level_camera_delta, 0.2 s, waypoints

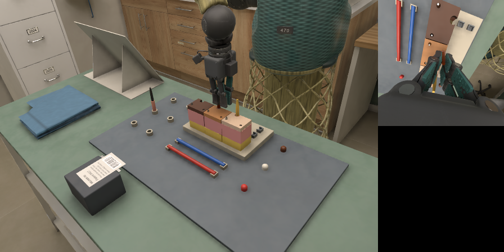R 55 464 776, 1 100 0, 70 -1 72, 9. Base. Camera 618, -6 58 81, 100 10 0

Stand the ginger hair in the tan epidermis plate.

R500500500500500500515 B500500500
